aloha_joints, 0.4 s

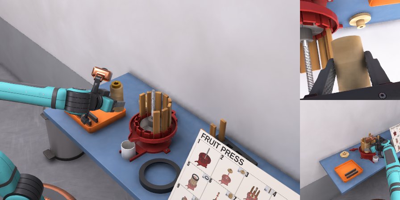R joints 25 -32 130 60 56 -80, 479 -18 201, 75 44 -50, -51 86 -1, 47. Camera 114 -1301 1165, 30 75 -59, 93 -37 0
[0.433, -0.550, 2.274, 1.044, 0.969, -1.397, 0.43]

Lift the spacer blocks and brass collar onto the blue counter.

[0.514, -0.468, 2.454, 1.153, 1.179, -1.841, 0.34]
